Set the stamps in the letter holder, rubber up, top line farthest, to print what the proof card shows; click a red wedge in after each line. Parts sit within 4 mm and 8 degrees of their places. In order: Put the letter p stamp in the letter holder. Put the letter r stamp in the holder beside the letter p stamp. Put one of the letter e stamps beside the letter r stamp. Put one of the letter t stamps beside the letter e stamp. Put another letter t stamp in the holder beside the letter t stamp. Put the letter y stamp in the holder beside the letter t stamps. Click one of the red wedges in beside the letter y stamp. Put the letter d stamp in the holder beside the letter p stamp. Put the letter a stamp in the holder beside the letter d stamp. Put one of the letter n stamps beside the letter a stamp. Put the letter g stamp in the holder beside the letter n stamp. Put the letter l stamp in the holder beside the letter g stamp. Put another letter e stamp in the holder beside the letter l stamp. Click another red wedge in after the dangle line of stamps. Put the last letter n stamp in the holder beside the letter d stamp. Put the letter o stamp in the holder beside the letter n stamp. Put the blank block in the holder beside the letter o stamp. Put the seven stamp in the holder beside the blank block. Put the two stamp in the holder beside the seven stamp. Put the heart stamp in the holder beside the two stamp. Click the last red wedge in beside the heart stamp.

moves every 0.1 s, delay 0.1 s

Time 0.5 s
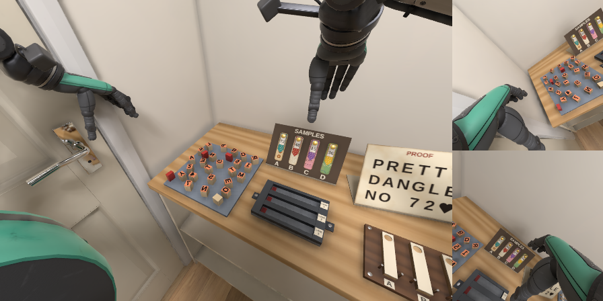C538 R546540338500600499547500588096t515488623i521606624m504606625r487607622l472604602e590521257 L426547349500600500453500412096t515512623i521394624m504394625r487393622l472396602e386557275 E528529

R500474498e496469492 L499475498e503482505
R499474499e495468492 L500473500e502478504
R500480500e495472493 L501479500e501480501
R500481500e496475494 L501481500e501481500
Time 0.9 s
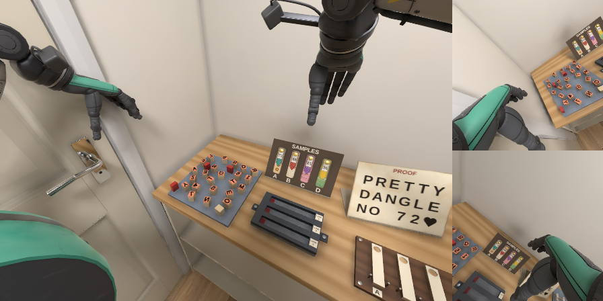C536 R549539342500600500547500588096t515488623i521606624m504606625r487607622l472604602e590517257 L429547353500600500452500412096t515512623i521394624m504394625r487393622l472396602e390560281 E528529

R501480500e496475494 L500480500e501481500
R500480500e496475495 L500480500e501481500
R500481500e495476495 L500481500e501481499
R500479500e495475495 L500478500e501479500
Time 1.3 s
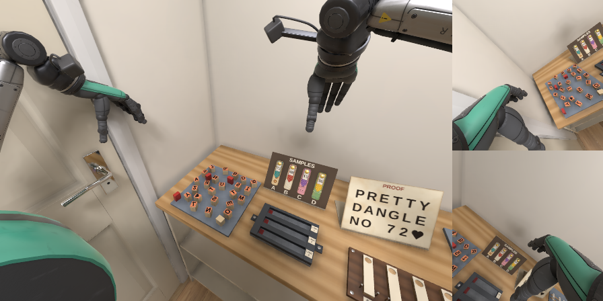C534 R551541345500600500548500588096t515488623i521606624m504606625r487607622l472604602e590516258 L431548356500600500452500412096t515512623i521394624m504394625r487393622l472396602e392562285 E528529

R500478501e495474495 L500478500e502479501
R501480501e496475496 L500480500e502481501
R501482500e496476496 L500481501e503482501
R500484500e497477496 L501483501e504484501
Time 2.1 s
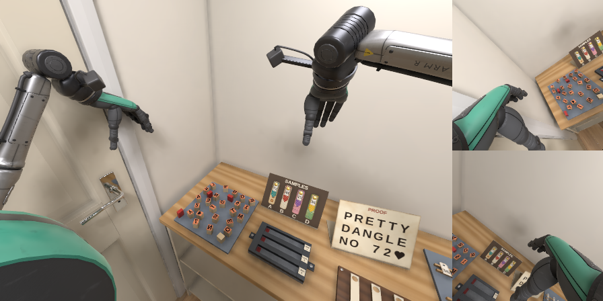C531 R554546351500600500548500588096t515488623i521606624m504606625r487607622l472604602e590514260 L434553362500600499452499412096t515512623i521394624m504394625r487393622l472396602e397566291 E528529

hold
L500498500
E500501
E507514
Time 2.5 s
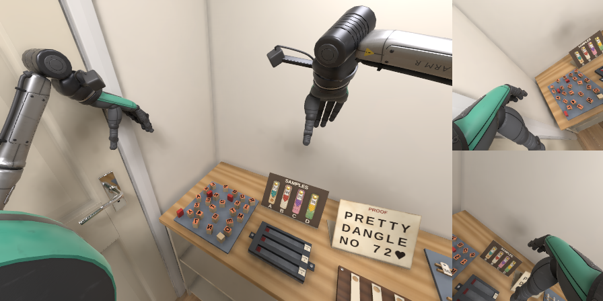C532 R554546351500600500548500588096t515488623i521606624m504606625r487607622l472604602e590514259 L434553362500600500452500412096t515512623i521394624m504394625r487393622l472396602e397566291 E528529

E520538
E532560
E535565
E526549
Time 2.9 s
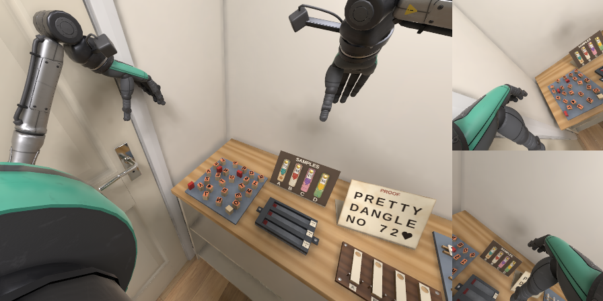C541 R564542347500600500555500584096t515488623i521606624m504606625r487607622l472604602e593511253 L446549369500600500445500417096t515512623i521394624m504394625r487393622l472396602e403562301 E533538

hold
hold
hold
hold
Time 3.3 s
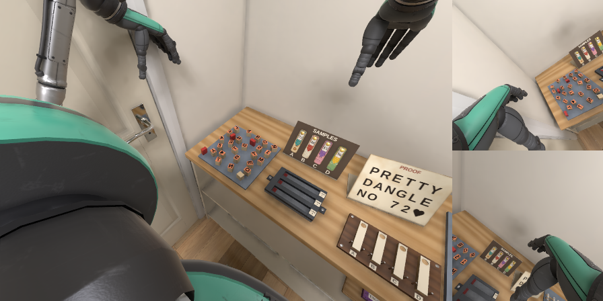C548 R572540345500600500561500580096t515488623i521606624m504606625r487607622l472604602e594508249 L456547374500600500439500421096t515512623i521394624m504394625r487393622l472396602e409560310 E537546

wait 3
B505498492
B514495476
B523492461
R507503503499500501500 B528491453
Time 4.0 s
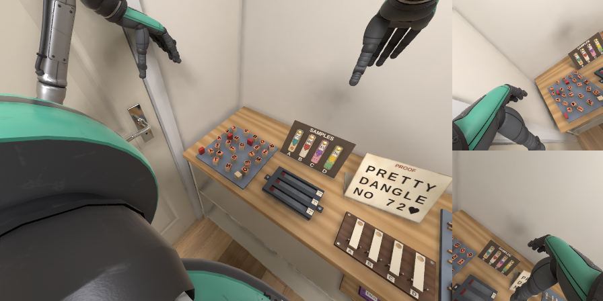C548 R573539345501600500561499580096t515488623i521606624m504606625r487607622l472604602e596508250 L456546374501600500439500421096t515512623i521394624m504394625r487393622l472396602e411560311 E537546

B528490453
B523492461
R497497497 B513495476
hold
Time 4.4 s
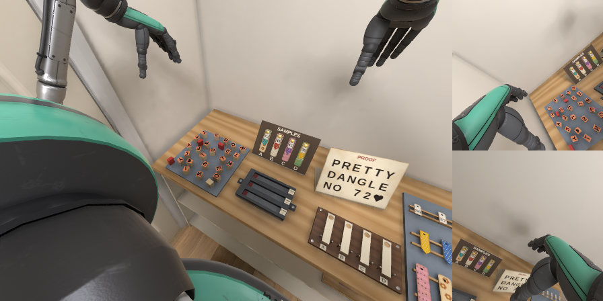C548 R572540344499600499561501580096t515488623i521606624m504606625r487607622l472604602e593508247 L455547374499600499439499421096t515512623i521394624m504394625r487393622l472396602e407559309 E537546

hold
hold
hold
hold
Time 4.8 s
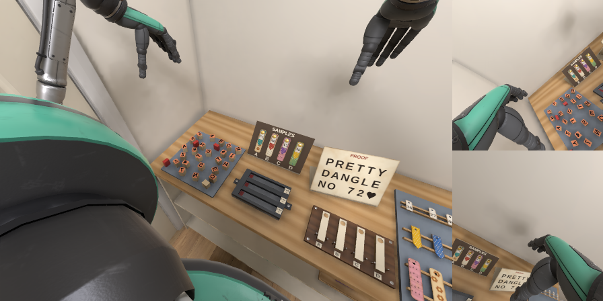C548 R572539345500600500561500580096t515488623i521606624m504606625r487607622l472604602e595508250 L456546374500600500439500421096t515512623i521394624m504394625r487393622l472396602e410560311 E537546

hold
hold
hold
hold
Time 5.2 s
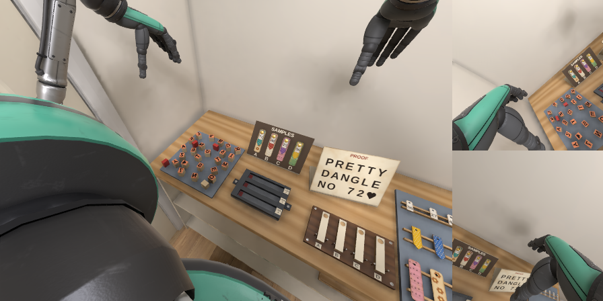C548 R572540345500600499561501580096t515488623i521606624m504606625r487607622l472604602e594508249 L456547374500600499439499421096t515512623i521394624m504394625r487393622l472396602e408560310 E537546

hold
hold
Li498500500m500512501r500507501l500501501
Li496500500m500543488r500533498l501518507
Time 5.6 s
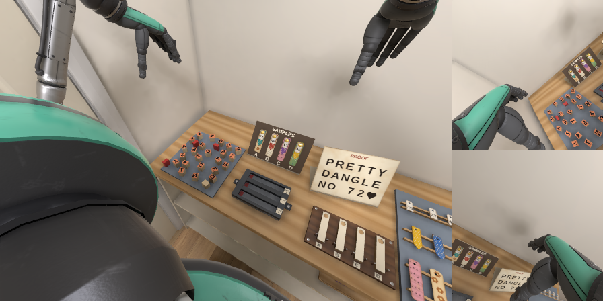C548 R572539345500600499561500580096t515488623i521606624m504606625r487607622l472604602e594508249 L456547374500600500439500421096t515512623i521394624m504394625r487393622l472396602e409560310 E537546

Li495500500m501558464r502561474l505549500
Lm502541455r502553453l507561474
Li498500500m502517467r504527453l505541454
Lm501504487l503513461
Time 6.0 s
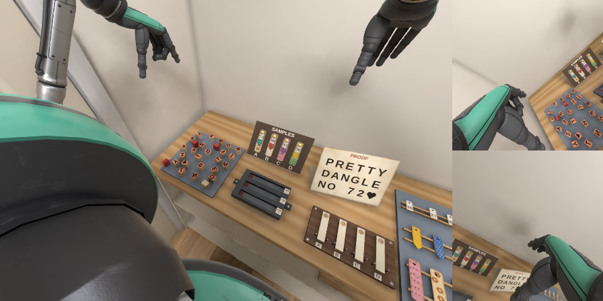C548 R572539345500600499561500580096t515488623i521606624m504606625r487607622l472604602e594508249 L456547374500600500439500421073t515512623i516396624m505452591r489455595l476448600e409560310 E537546

Lm500502493r500501492l500500482
Lr500500495l501499494
Lt500495501i500505501m500500497
L500500500t500490502i500510502
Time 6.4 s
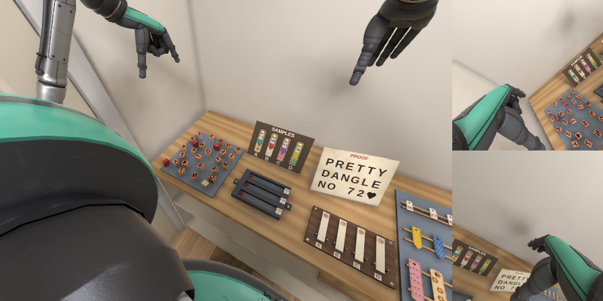C548 R572539345500600499561500580096t515488623i521606624m504606625r487607622l472604602e594508249 L456547374500600500439500421072t515512623i515394624m506457575r490460569l478461561e409560310 E537546

L501503501500497500500t500488501i500512501
L503509503500492499500t500488500i500513500
L507518506499485498500t500490500i500511500
L511530511499476497500t500489500i500512500
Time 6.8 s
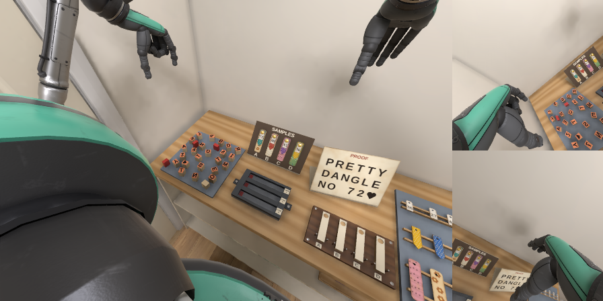C548 R572539345500600499561500580096t515488623i521606624m504606625r487607622l472604602e594508249 L456548375500600500443500418051t515499625i515409625m506456574r490460566l479461560e409561309 E537546

L514540514499468497500t500488500i500512500
L516546516499462496500t500490500i500506500
L518549517500459495500t500492500i500505500
L518550517501458495500t501491499i501512498m500500499r500500499l500500499
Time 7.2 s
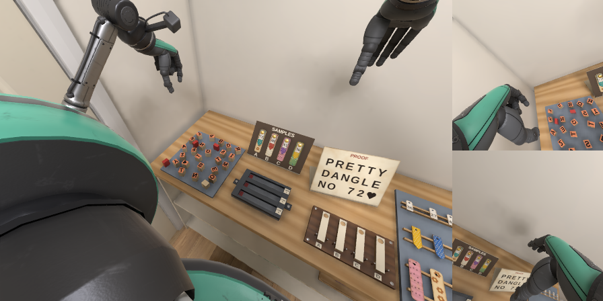C548 R572539345500600499561500580096t515488623i521606624m504606625r487607622l472604602e594508249 L462564380505600498485499401030t515485625i515423625m506456574r490460566l479461560e410566307 E537546

L518550517501458495500t500502500i500501500m501500500l500501500
L517550517502458495500t500498500i500502500m500500501l500501500
L517551517503458495500t499501500i499496501m500500501l500500501
L518551517504458496500l500499500
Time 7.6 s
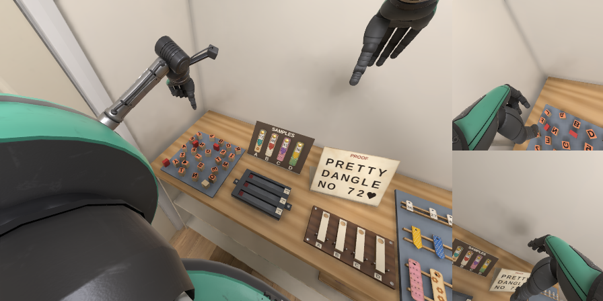C548 R572539345500600499561500580096t515488623i521606624m504606625r487607622l472604602e594508249 L470586388511599505545499411024t515481625i516428625m507456574r490460566l479461560e416570310 E537546

L519550517504458497500
L519549517504458497500r500500501
L518547515504461498500
L516542513504466499500
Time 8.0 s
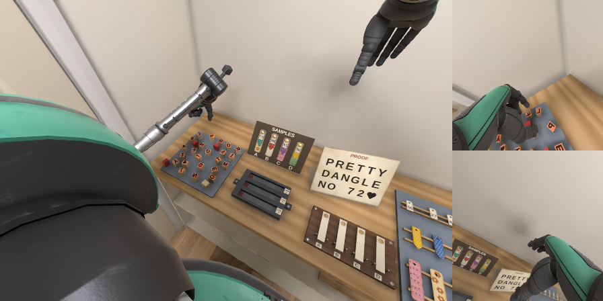C548 R572539345500600499561500580096t515488623i521606624m504606625r487607622l472604602e594508249 L478611396508598518592499460024t515480624i515426626m506456575r490460566l479461560e445581316 E537546

L513533510504473499500
L508521506502483499500
L503511503501491500500
L500504501
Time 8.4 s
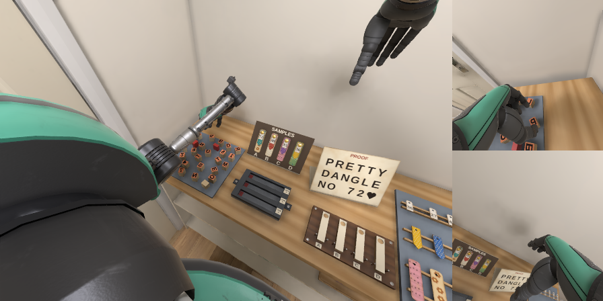C548 R572539345500600499561500580096t515488623i521606624m504606625r487607622l472604602e594508249 L483622400502597523600500492024t515480624i515426626m506456575r490460566l479461560e458581318 E537546

hold
hold
hold
hold
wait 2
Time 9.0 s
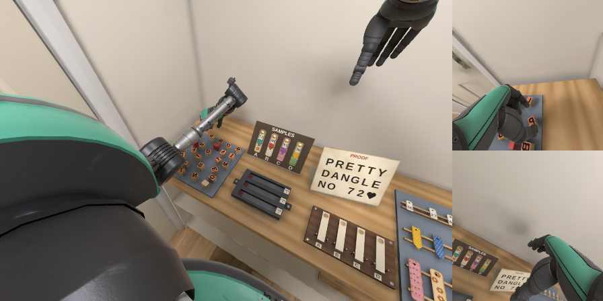C548 R572539345500600499561500580096t515488623i521606624m504606625r487607622l472604602e594508249 L483623400501597524600500495024t515480624i515426626m506456575r490460566l479461560e459581318 E537546

L500500499
hold
L499501498
L498502496
L497505495
L498508494
L498510495
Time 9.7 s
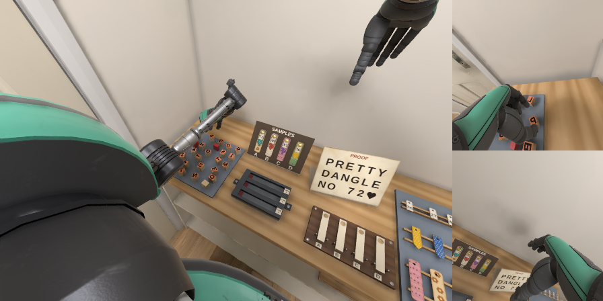C548 R572539345500600499561500580096t515488623i521606624m504606625r487607622l472604602e594508249 L482625399501597524600500495024t515480624i515426626m506456575r490460566l479461560e458582317 E537546

L498511496
L499510498
L500507500
L500504500
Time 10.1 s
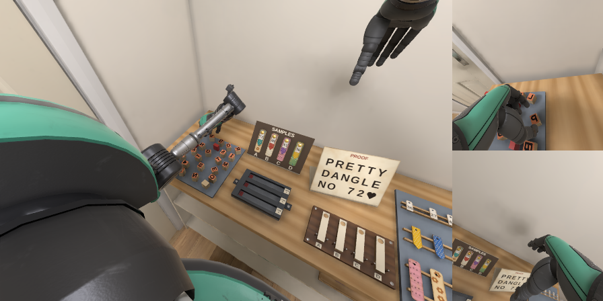C548 R572539345500600499561500580096t515488623i521606624m504606625r487607622l472604602e594508249 L482629397501597524600500495024t515480624i515426626m506456575r490460566l479461560e457584315 E537546

hold
hold
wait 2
L500504500500500499500t500495500i500506500
L500508500
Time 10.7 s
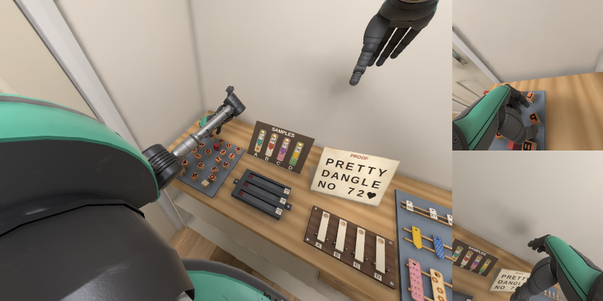C548 R572539345500600499561500580096t515488623i521606624m504606625r487607622l472604602e594508249 L482630397501597524600500495024t515480624i515426626m506456575r490460566l479461560e458584315 E537546

L499511500t500495500i500506500
L499510500t500496500i500506500e498500500
L500509500t500496500i500506500
L500506500t500496500i500506500
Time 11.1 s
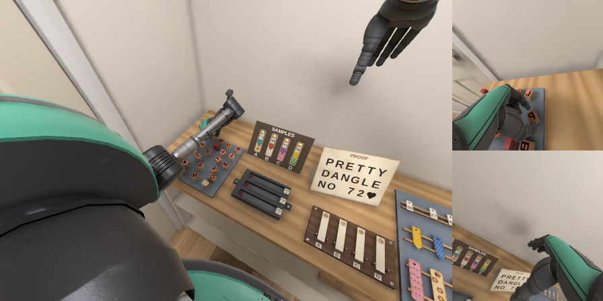C548 R572539345500600499561500580096t515488623i521606624m504606625r487607622l472604602e594508249 L481634397502597524600499495015t515475624i515433626m506456575r490460566l479461560e458584315 E537546

L500505500t500496500i501507500
L500503500t500497499i501505498m500500499r500500499
Lt501491497i502510496m500500497r500500497l500500498
Lt501485496i502514495
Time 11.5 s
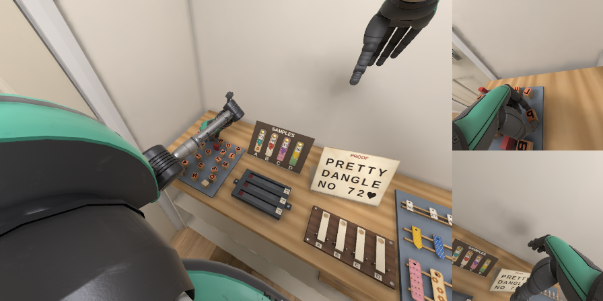C548 R572539345500600499561500580096t515488623i521606624m504606625r487607622l472604602e594508249 L481637398502597524600499495011t515473625i516438626m506456575r490460566l479461560e458584315 E537546

Lt501485496m500500497r500500497l501500497
Lm500500497r500500497
L500496499m500500497r500500497l501499498
L500492499m500500497r500500497l500500498
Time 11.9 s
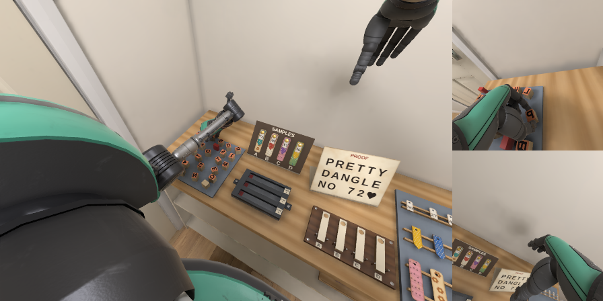C548 R572539345500600499561500580096t515488623i521606624m504606625r487607622l472604602e594508249 L482637397502597524600499495010t515472624i516438625m507456570r490460562l479460556e458584315 E537546

L499485500
L500478500t502486496m500500497r500499497l500500498
L502475498500502500500
L505478494500505500500m500500497r500499498l500499498
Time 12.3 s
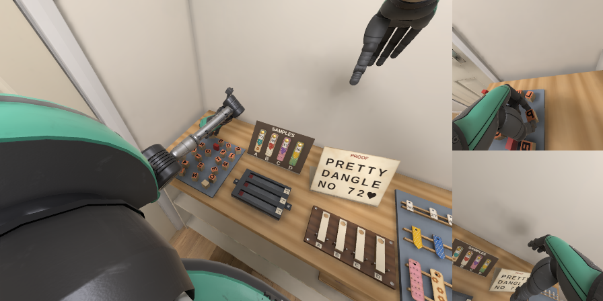C548 R572539345500600499561500580096t515488623i521606624m504606625r487607622l472604602e594508249 L481631397502597524600499495010t515472624i516438625m507456567r490460559l479460554e457584315 E537546

L513485486499513501500
L522492477499521501500m500499497r500499499l500499498
L531498466498530501500e476509485
L538499459497537501500e473507485
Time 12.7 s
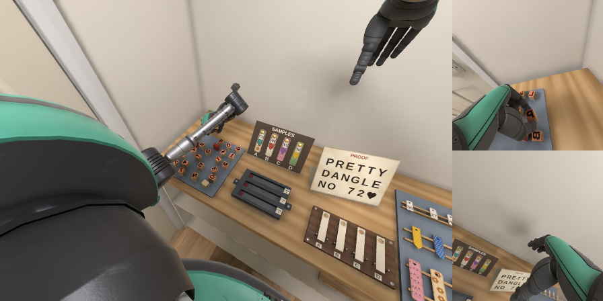C548 R572539345500600499561500580096t515488623i521606624m504606625r487607622l472604602e594508249 L489624390507597522596500471010t515472624i516438626m507455563r490459557l478459552e449587311 E537546

L542500456496541501500r499499499e474504487
L543501456495543500500e477502490
L542500456495543499500e479499493
L542500456495543499500e483497496
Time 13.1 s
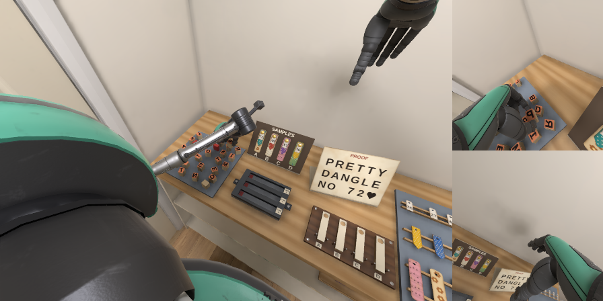C548 R572539345500600499561500580096t515488623i521606624m504606625r487607622l472604602e594508249 L507624371515598509562498422010t515472624i516438626m507455563r490458556l478459551e439588307 E537546

L543500456495543498500e488496499
L544500456494542498500e493496501
L544500456494542497500e499497503
L544501457494542497500e504498505
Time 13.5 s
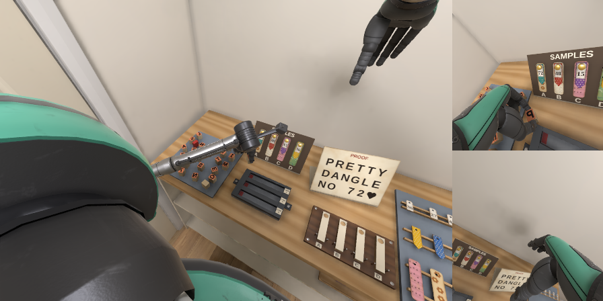C548 R572539345500600499561500580096t515488623i521606624m504606625r487607622l472604602e594508249 L523624354518598493512491401010t515472624i516438626m507455563r490458556l478459551e436587306 E537546

L541505461494537496500e509500505
L536508467495531496500
L527510477496521497500
L518511486498512498500
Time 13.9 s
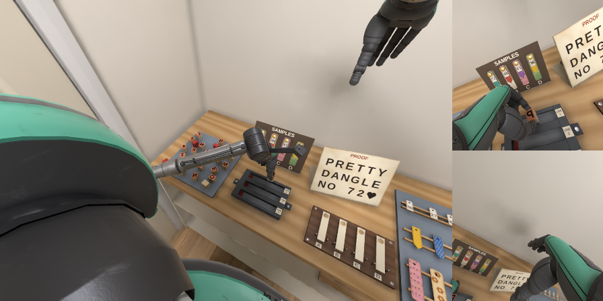C548 R572539345500600499561500580096t515488623i521606624m504606625r487607622l472604602e594508249 L540626336513596477459484410010t515472624i516438626m507455563r490458556l478459551e439587308 E537546

L510510494499505499500
L504508498
L502504500
L500502500
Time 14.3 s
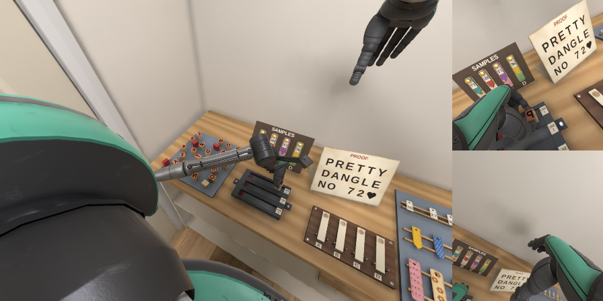C548 R572539345500600499561500580096t515488623i521606624m504606625r487607622l472604602e594508249 L545630332512596473449483416010t515472624i516438626m507455563r490458556l478459551e442588308 E537546

hold
hold
hold
L502500501
L504502502500499500500
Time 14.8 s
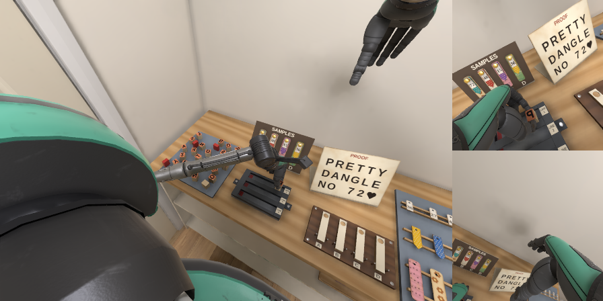C548 R572539345500600499561500580096t515488623i521606624m504606625r487607622l472604602e594508249 L545631332512596473449483416010t515472624i516438626m507455563r490458556l478459551e442588307 E537546

L504503502
L504504502500499500500
hold
L501501500
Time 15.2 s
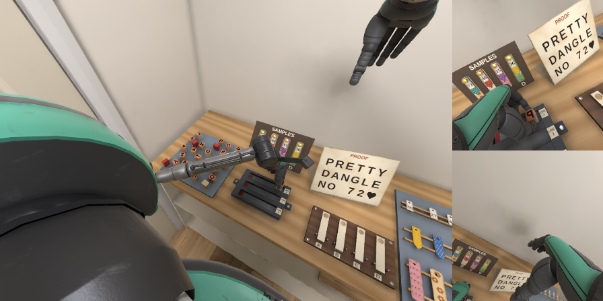C548 R572539345500600499561500580096t515488623i521606624m504606625r487607622l472604602e594508249 L546632333512595473450482415010t515472624i516438626m507455563r490458556l478459551e444589307 E537546

hold
hold
hold
L500500499501500501500
L500501498501499501500
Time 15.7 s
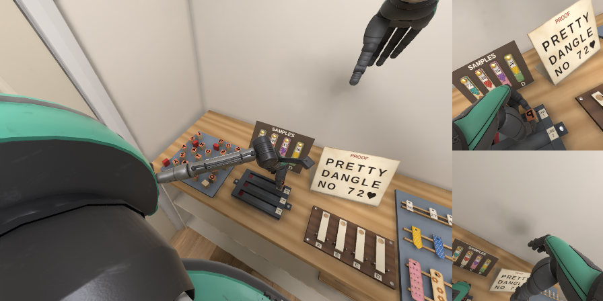C548 R572539345500600499561500580096t515488623i521606624m504606625r487607622l472604602e594508249 L547633333512596473450483415010t515472624i516438626m507455563r490458556l478459551e444589307 E537546

L501502498
L501503499
L501503500
L501503501501500500500
